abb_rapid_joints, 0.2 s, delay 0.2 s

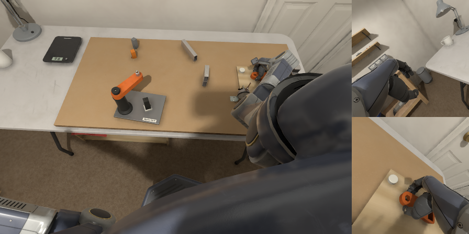R joints 51 42 21 43 9 -52 -40, 424 -681 25, 0 0 -100, 82 -58 0, 34, tips 15 22 124, 23 70 125, 6 71 125, -10 41 58, -21 40 53. L joints -3 11 46 111 5 -53 -13, 471 484 232, 42 29 -86, -71 -49 -51, 40, tips 15 -19 125, 24 -74 125, 6 -74 126, -10 -40 66, -21 -39 59. Torso joints 620. Base. Head -27 63. Camera 89 -30 708, 40 -21 -89, -46 -89 0
T_ROB_R: MoveAbsJ [51.4,41.8,21.3,42.6,9.0,-51.9,-39.9], vmax, fine, tool0;
T_ROB_R: g_MoveTo 34.1;
T_ROB_R: Set_thumb [15.3,21.5,124.2];
T_ROB_R: Set_index [23.5,69.8,125.3];
T_ROB_R: Set_middle [5.9,71.4,125.4];
T_ROB_R: Set_ring [-9.5,40.9,58.1];
T_ROB_R: Set_little [-21.3,40.4,52.9];
T_ROB_L: MoveAbsJ [-2.5,11.2,45.7,111.4,4.8,-52.6,-13.1], vmax, fine, tool0;
T_ROB_L: g_MoveTo 40.1;
T_ROB_L: Set_thumb [15.2,-18.9,124.8];
T_ROB_L: Set_index [23.7,-73.9,125.0];
T_ROB_L: Set_middle [6.3,-74.2,125.8];
T_ROB_L: Set_ring [-9.9,-40.2,66.1];
T_ROB_L: Set_little [-21.1,-39.4,59.5];
Set_torso [620.3];
Set_base [0.0,0.0,0.0];
Set_head [-27.2,63.0];

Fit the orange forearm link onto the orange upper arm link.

T_ROB_R: MoveAbsJ [50.6,40.8,21.2,46.1,8.4,-53.2,-38.4], vmax, fine, tool0;
T_ROB_R: g_MoveTo 19.5;
T_ROB_R: Set_thumb [16.3,41.9,119.3];
T_ROB_R: Set_index [22.5,60.4,123.2];
T_ROB_R: Set_middle [5.5,60.9,122.3];
T_ROB_R: Set_ring [-10.5,41.9,56.1];
T_ROB_R: Set_little [-21.3,41.4,50.9];
T_ROB_L: MoveAbsJ [-2.5,11.2,45.7,111.4,4.9,-52.6,-13.2], vmax, fine, tool0;
T_ROB_L: g_MoveTo 40.6;
T_ROB_L: Set_thumb [15.3,-19.6,124.8];
T_ROB_L: Set_middle [6.3,-74.3,125.8];
T_ROB_L: Set_ring [-10.0,-40.4,65.7];
T_ROB_L: Set_little [-21.6,-39.3,58.9];
Set_base [0.1,0.0,0.0];
